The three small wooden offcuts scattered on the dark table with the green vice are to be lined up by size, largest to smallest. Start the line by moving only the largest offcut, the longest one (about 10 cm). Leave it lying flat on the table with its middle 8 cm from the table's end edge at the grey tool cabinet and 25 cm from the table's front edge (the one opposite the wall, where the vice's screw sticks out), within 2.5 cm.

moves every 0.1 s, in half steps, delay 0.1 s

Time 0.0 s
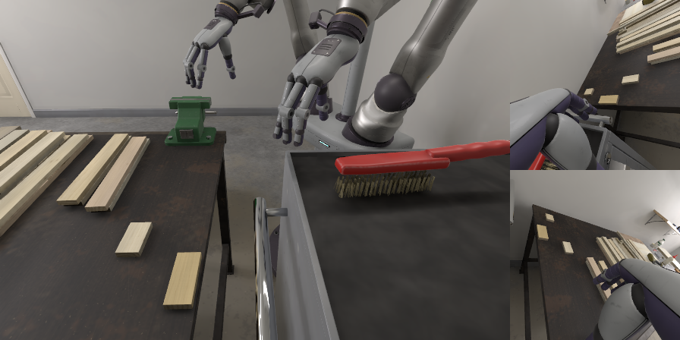C533 R473547440500600500430499429106t516488636i528615637m505616638r482616634 L525551367500600500571500571106t517512636i528385637m505384638r482384634

hold
L482494500
L456484501500502500500
L428482494500508500500
L410488482498514500500
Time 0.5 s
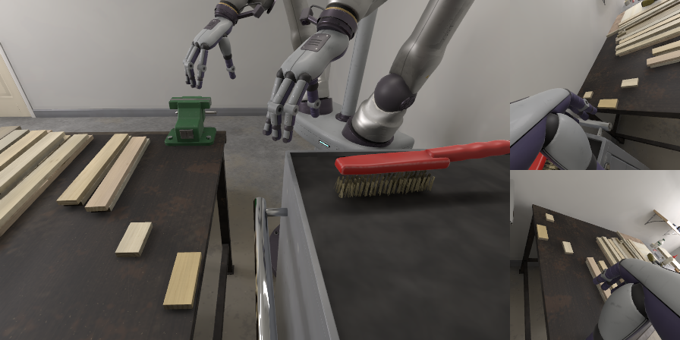C533 R473547440500600500430499429106t516488636i528615637m505616638r482616634 L518549367500600500572500570106t517512636i528385637m505384638r482384634

L405502468498520498500
L407516458496524500500
L415528450496528500500
L419538444496534500500
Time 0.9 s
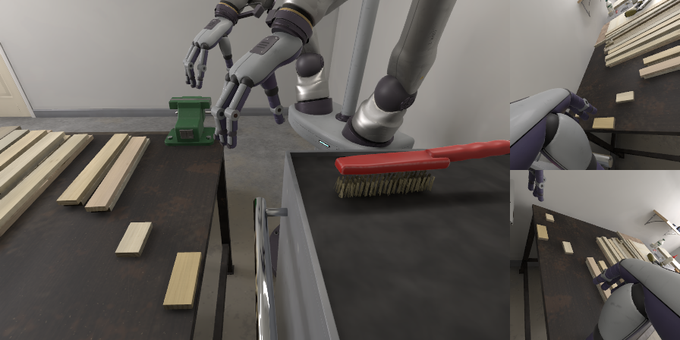C533 R473547440499600499430499429106t516488636i528615637m506616638r482616634 L498550359501600499582500557106t517512636i528385637m505384638r482384634

L427546442494536500500
L431554441494536500500
L439560441494536500500
L445566439496536500500
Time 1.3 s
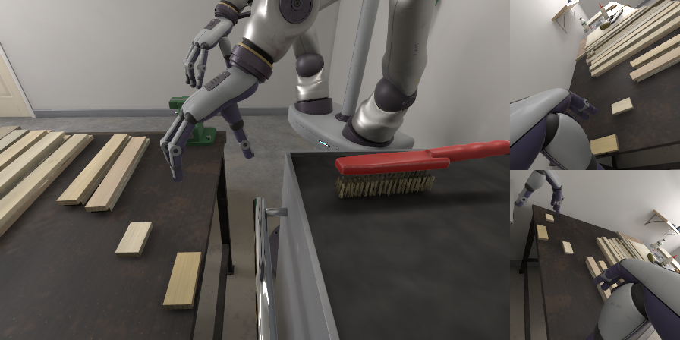C533 R473547440499600499430499429106t516488636i528615637m505616638r482616634 L482561347502600495594500534106t517512636i528385637m505384638r482384634

L455570441496532500500
L459578443496530500500
L467580447496524500500
L475582449496518500500
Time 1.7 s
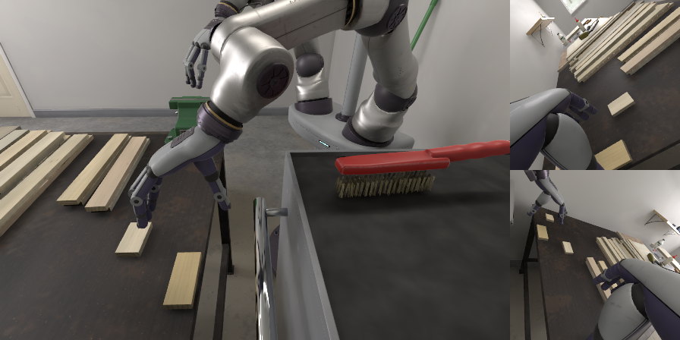C533 R473547440499600499430499429106t516488636i528615637m506616638r482616634 L473578334501600493599499511106t517512636i528385637m506384638r482384634

L483576458496512502500
L491564468498508502500
L496542480
L498520492
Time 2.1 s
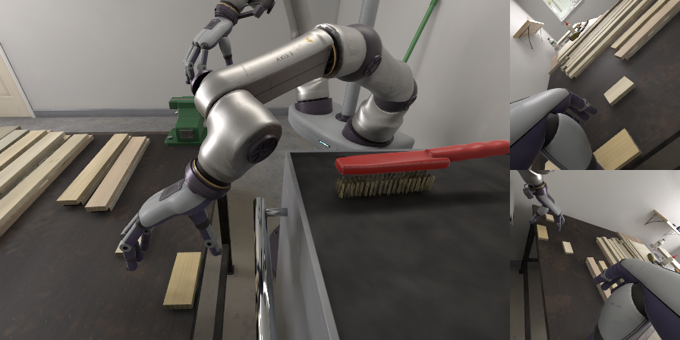C533 R473547440499600499430499429106t516488636i528615637m505616638r482616634 L470593326500600492600500502106t517512636i528385637m506384638r482384634

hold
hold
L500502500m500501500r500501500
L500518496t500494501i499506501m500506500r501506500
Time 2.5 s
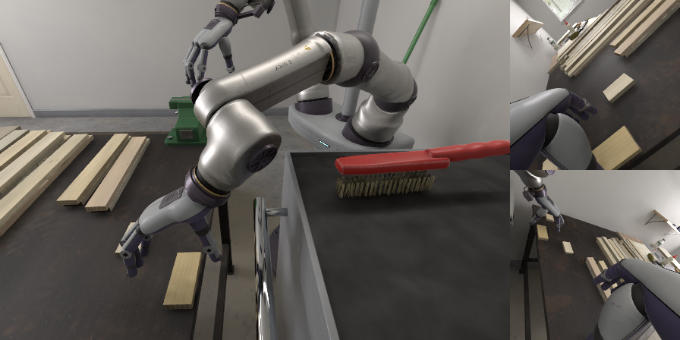C533 R473547440500600499430499429106t516488636i528615637m506616638r482616634 L469594325500600491600500502106t517512636i528385637m506384638r482384634

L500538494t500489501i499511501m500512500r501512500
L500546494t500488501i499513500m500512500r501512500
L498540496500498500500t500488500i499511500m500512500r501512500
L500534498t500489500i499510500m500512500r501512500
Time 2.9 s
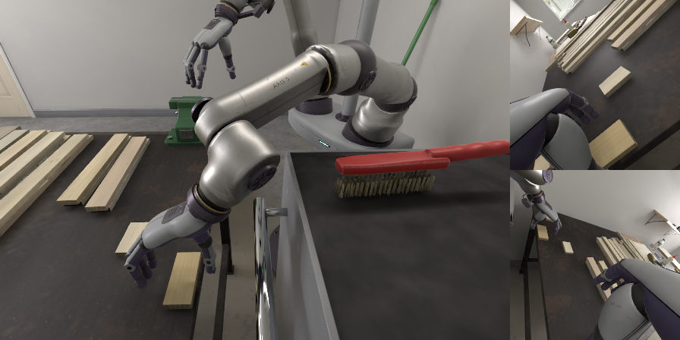C533 R473547440500600499430499429106t516488636i528615637m505616638r482616634 L469602324500600491600500503087t517500637i527398638m505396638r483396634

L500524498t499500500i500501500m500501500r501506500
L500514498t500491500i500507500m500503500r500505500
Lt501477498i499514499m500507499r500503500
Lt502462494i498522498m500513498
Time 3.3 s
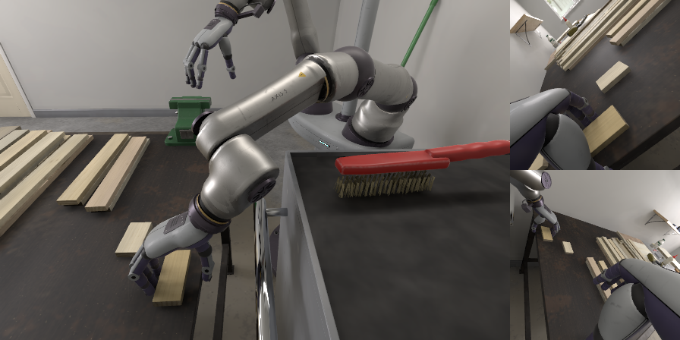C533 R473547440500600499430499429106t516488636i528615637m505616638r482616634 L469606324500600491600501503071t516491637i527404638m506403638r484405634

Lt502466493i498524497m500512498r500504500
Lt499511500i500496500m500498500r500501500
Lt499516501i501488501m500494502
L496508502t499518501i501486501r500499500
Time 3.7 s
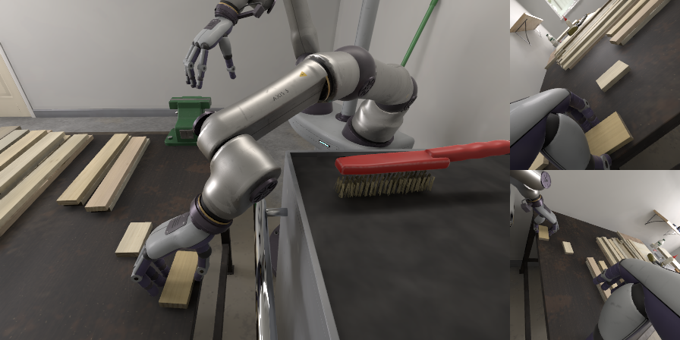C533 R473547440500600499430499429106t516488636i528615637m505616638r482616634 L470606324500600491600500504049t517480636i525417637m505412637r485409634

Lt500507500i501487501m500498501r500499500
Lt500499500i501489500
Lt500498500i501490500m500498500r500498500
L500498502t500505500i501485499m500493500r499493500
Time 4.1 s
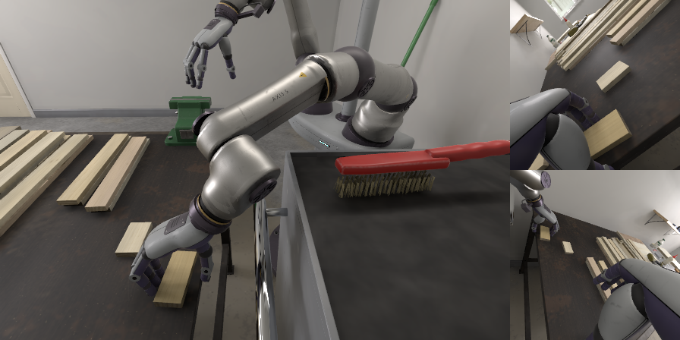C533 R473547440500600499430499429106t516488636i528615637m505616638r482616634 L469606324499600491600501503068t517491637i526406638m505408638r484408634

L500482504t500511500i502481498m500487500r499487500
L500462502t500516500i502484499m500484500r499486500
L500450500t500516499m500483500r499486500
L496452506500504500500t500511498r499491500
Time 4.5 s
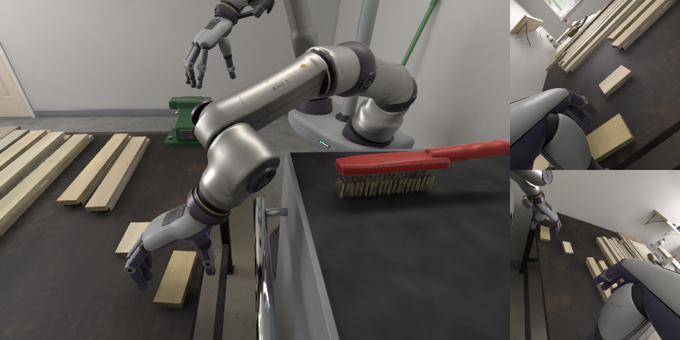C533 R473547440500600499430499429106t516488636i528615637m505616638r482616634 L469600324500600491600500503099t516505637i528385637m506393638r483394634

L490462518500510500500r499492500
L486482522500512500500i500501500
L488504518500510500500
L494514510500508500500
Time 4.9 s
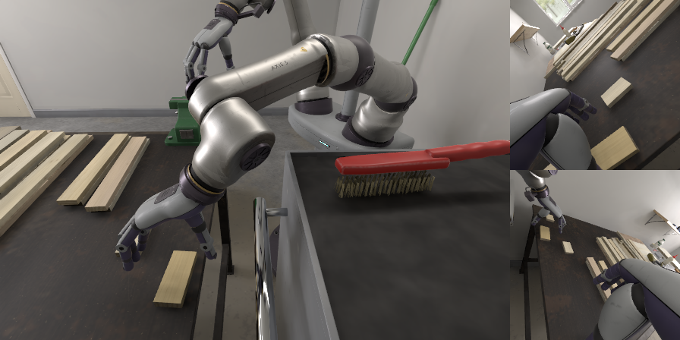C533 R473547440500600500430499429106t516488636i528615637m506616638r482616634 L467594327499600491600500497106t516512635i528385637m505384638r482384634

L498510504
hold
L500500500
hold
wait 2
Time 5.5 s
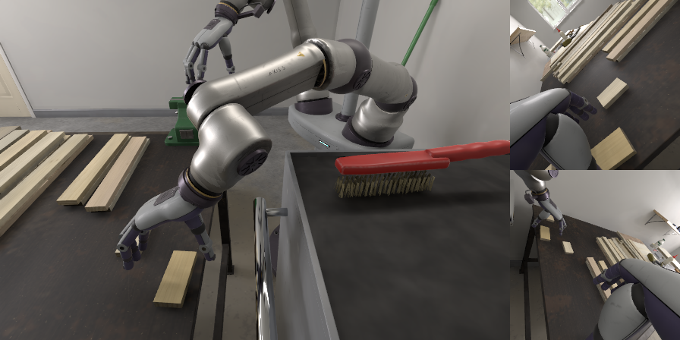C533 R473547440500600499430499429106t516488636i528615637m505616638r482616634 L467596328499600491600500494106t516513635i528385637m505384638r482384634

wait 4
L500502500t500498501i500501501r500501500
L500516498t500489501i499510501m500506499r501507500
L500534498t500484501i499515501m500512499r501512500
L500540498t500488501m500511500r501511500
L498536498i499510499m500512500r501511500
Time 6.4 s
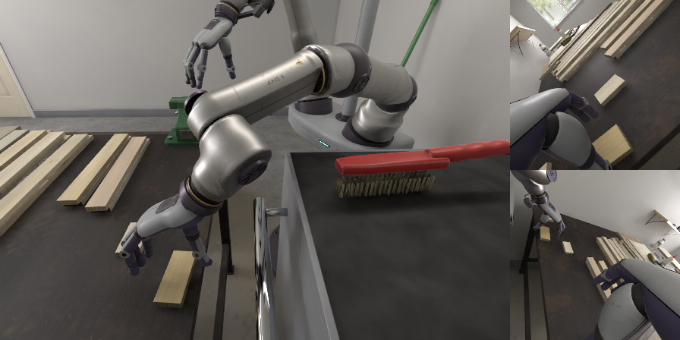C533 R473547440500600499430499429106t516488636i528615637m506616638r482616634 L467601328499600491600500494090t516502637i527397638m505393637r483393634

L498530498i499509500m500512501r501511500
L500520500500498500500t500498498i500505500m500511500r501510500
L500510500t500493499i500504500m500505500r500504500
L500506500t500499500i500503500r500503500
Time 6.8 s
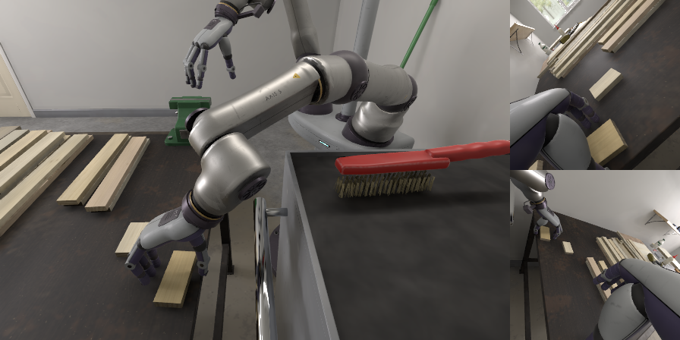C533 R473547440500600499430499429106t516488636i528615637m505616638r482616634 L466606328499600491600500495074t517496637i526406638m506406638r484405634

Lt501487500i499511500m500505499
Lt501473497i499518498m500510498
Lt502466495i498524497m500512498r501508500
Lt501474497i499514498m500507499
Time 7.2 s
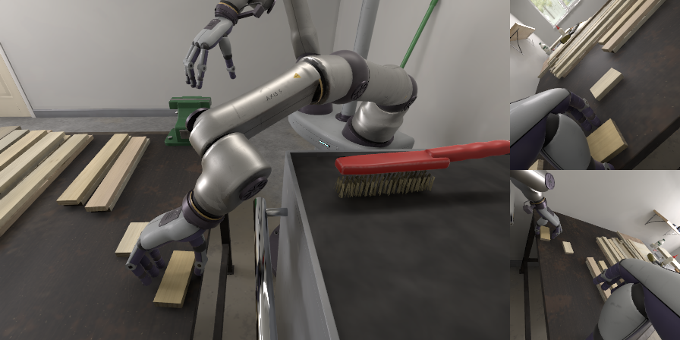C533 R473547440500600499430499429106t516488636i528615637m506616638r482616634 L467606327499600491600500495055t517488637i525419637m506414637r484407634

L494504502t501473495i499511498m500510499r501510500
Lt500482497i500504500m500505500r501511499
L494504502t501486498i500506500m500505501
Li499511498m500505500r501508500
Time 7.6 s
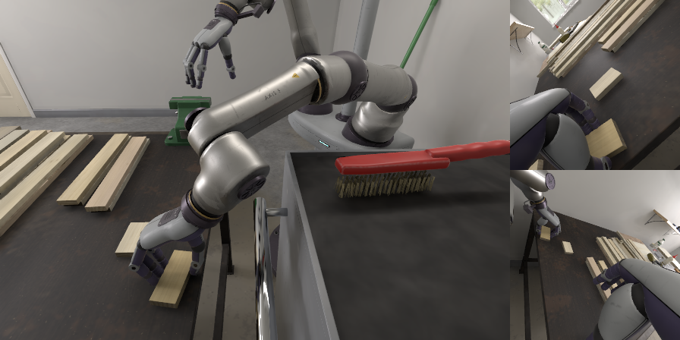C533 R473547440500600499430499429106t516488636i528615637m505616638r482616634 L466606328500600491600500495042t516480636i525423637m506421637r486419634

L500502502t502487498m500505499r500502499
L502494502t502485497i499511497r500502499
L502482500
L500466500
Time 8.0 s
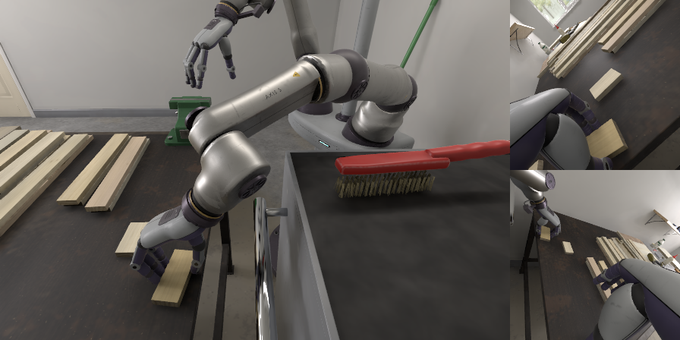C533 R473548440500600499430499429106t516488636i528615637m506616638r482616634 L467605328500600491600500495041t517481637i525424637m506422637r486422633

L498458500r500500501
L500470500
hold
Lt501484498r500502499
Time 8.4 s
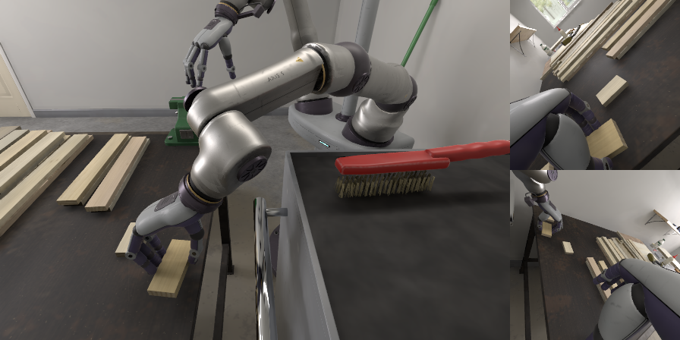C533 R473548440500600499430499429106t516488636i528615637m505616638r482616634 L467598328499600491600500495041t517481636i525424637m505422637r486421634

hold
L500500504
L497496526500504500500
L495492554500508500500m500504499r500500501
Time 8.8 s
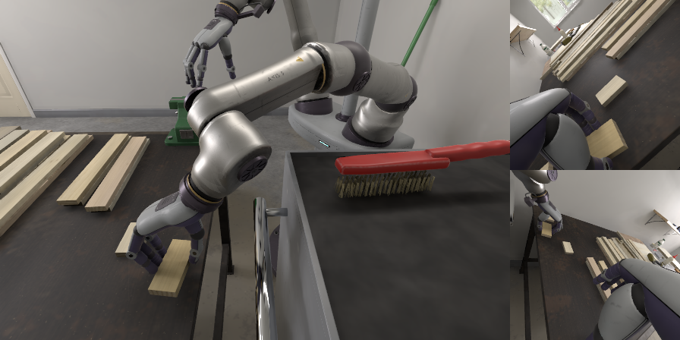C533 R473548440500600499430499429106t516488636i528615637m505616638r482616634 L467598329500600491600500495041t517481637i525425637m505422637r486422634

L492490576500518500500
L492492586500528500500
L492492584500532500500r500502499
L492492574500536500500
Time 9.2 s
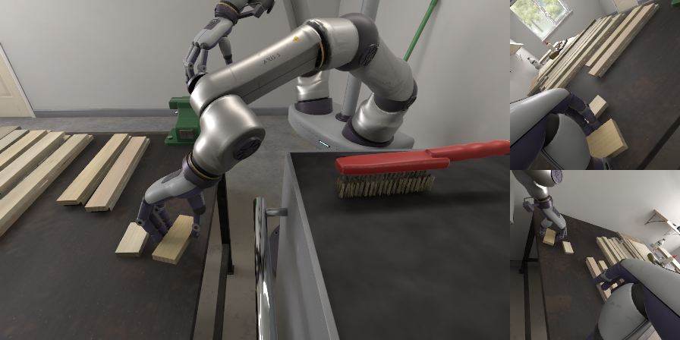C533 R473548440500600500430499429106t516488636i528615637m506616638r482616634 L465596345498600491598500479041t517481637i525425637m506422637r486421635

L495494566500538500500
L495496558500536500500
L495496554502536498500
L495496554502536498500r500500501
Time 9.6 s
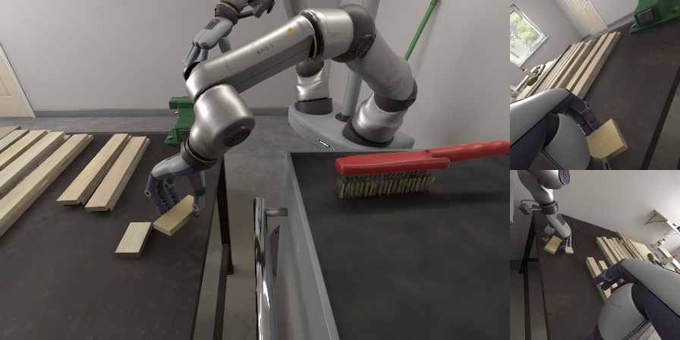C533 R473547440500600500430499429106t516488636i528615637m506616638r482616634 L464595359496600491588500453041t517481637i525425637m506423637r486422634

L495496552500536500500
L497500552500536500500
L495498550502536500500r500502499
L495498550502536500500
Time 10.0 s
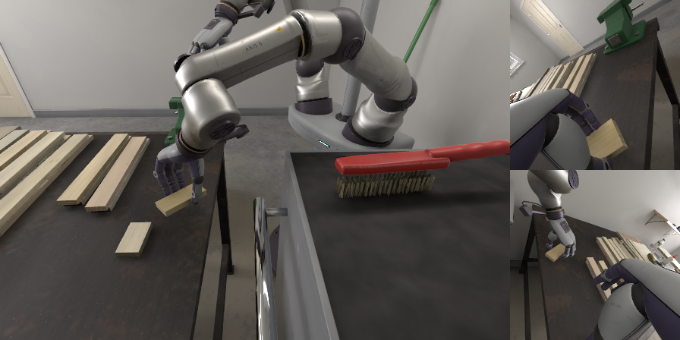C533 R473547440500600500430499429106t516488636i528615637m505616638r482616634 L462595371494600493572500431041t517481637i525425637m505422637r486421635

L495500548500536500500
L495500550500536500500
L497498552500536500500
L495498556500536498500i499511497r500501500
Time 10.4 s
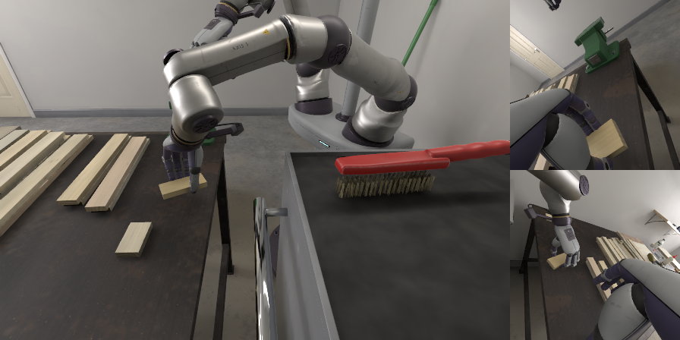C533 R473547440500600500430499429106t516488636i528615637m505616638r482616634 L461594382492600495550500414041t517481637i525425637m506423637r486422634

L495500556500534498500
L495504560500536500500
L495502566500536500500
L492506576500536500500
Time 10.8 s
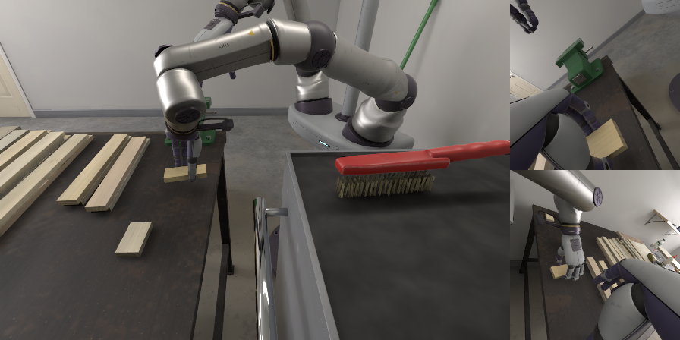C533 R473547440500600500430499429106t516488636i528615637m506616638r482616634 L460594394491600497525499403041t517481637i525425637m506423637r486422634

L492514586500530500500
L492524590502524498500
L492534574502514498500
L495544548500506500500
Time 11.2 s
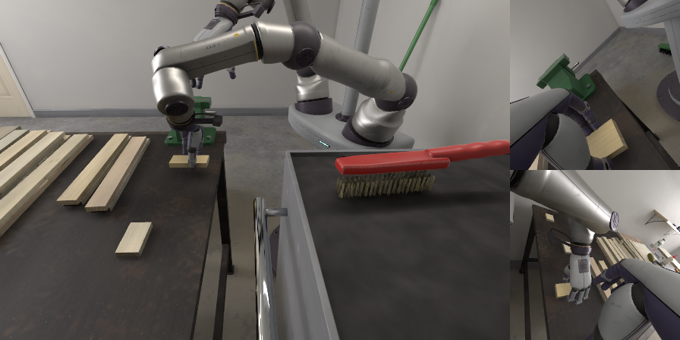C533 R473547440500600500430499429106t516488636i528615637m505616638r482616634 L458598413492600500504500400041t517481637i525425637m505423637r486422634

L497540526
L498530510
L500516502m500505498
hold
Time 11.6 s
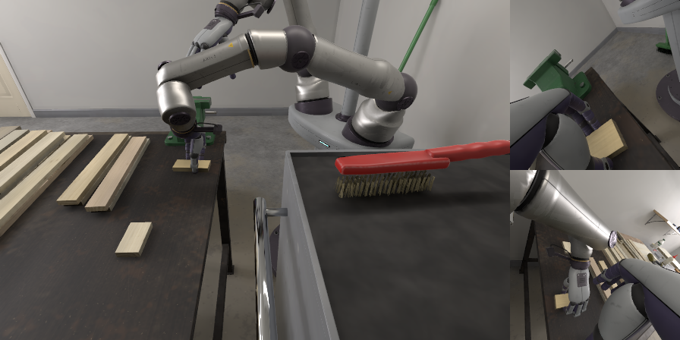C533 R473547440500600500430499429106t516488636i528615637m506616638r482616634 L458605418491600499503500400041t517482637i525425637m506423637r486422634

hold
Lt500492499i500505499m500502499r499500500
L500502500t500499500i500499500m500499500
Lt500501500r500499500
L500498498t500501500i500498500m500498500r500498500
L500482498t500502500i500498500m500498500r500497500
L500460494t500503500i500497500m500497500r500497500
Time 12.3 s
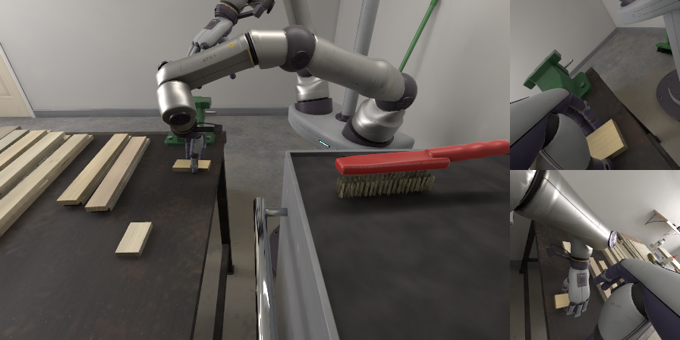C533 R473547440500600499430499429106t516488636i528615637m506616638r482616634 L458605418491600499503500400045t517484637i525423637m505421637r486420634

L500438488t500507500i501489501m500490501r499489500
L502428478t500511500i502484501m500485501r499485500
L503432470t500514500i502480501m500481501r498483500
L503446466t499509500i501486500r499488500
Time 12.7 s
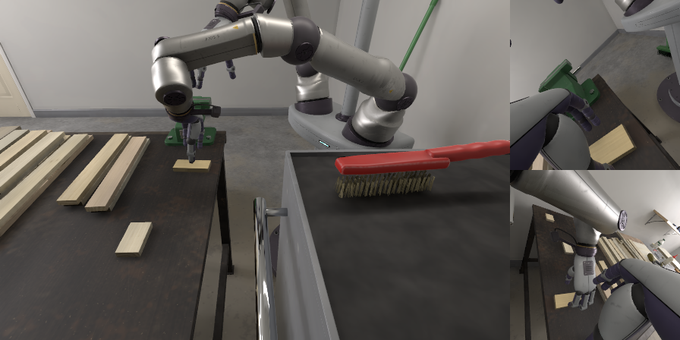C533 R473547440500600499430499429106t516488636i528615637m505616638r482616634 L458591414491600499503500400067t517493637i526409638m505409638r484407634

L503470476
hold
hold
hold
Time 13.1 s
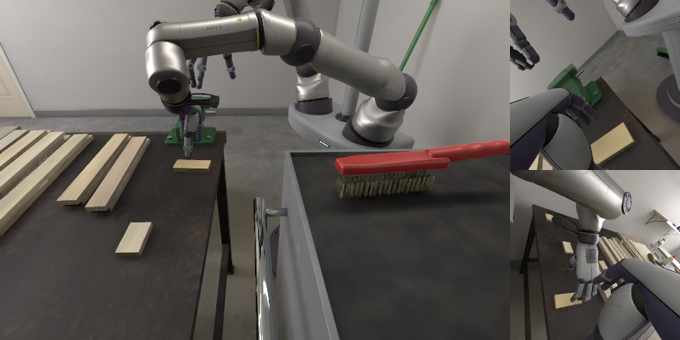C533 R473547440500600499430499429106t516488636i528615637m506616638r482616634 L458586410491600500503500400084t516499637i527399638m505399638r484398634

hold
hold
hold
hold
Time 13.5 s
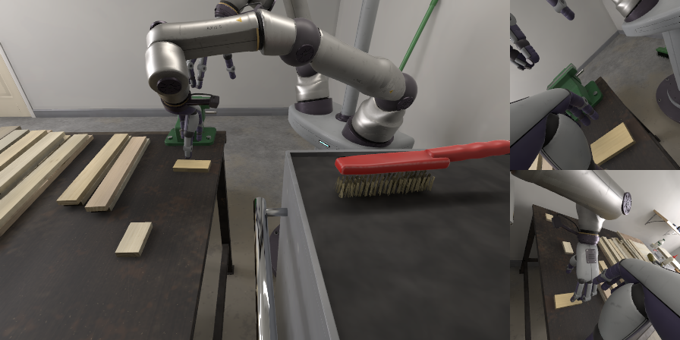C533 R473547440500600499430499429106t516488636i528615637m506616638r482616634 L458586410491600499503500400084t516499637i527399638m505399638r484398634

hold
hold
hold
hold
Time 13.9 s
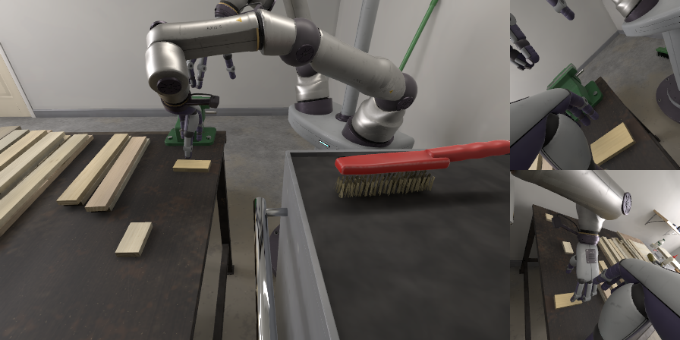C533 R473547440500600499430499429106t516488636i528615637m505616638r482616634 L458586410491600499503500400084t516499637i527399638m505399638r484398634

done
